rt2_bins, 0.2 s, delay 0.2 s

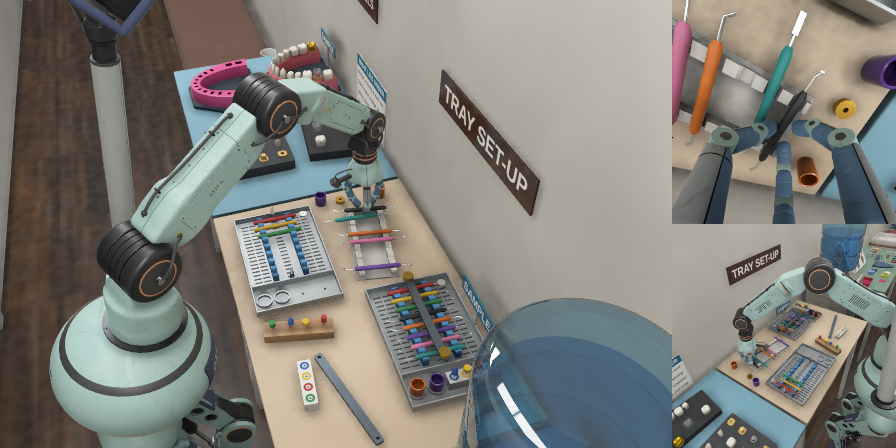R 472 362 33, 1 0 -100, 7 100 0, 21, tips 0 -19 147, 16 9 146, -16 9 147. Base. Camera 212 -934 1168, 10 73 -67, 99 -16 -2

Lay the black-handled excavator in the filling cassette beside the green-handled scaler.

0 128 128 128 128 128 128 217 128 128 128 128 128 128 128 128 128 128 128 128
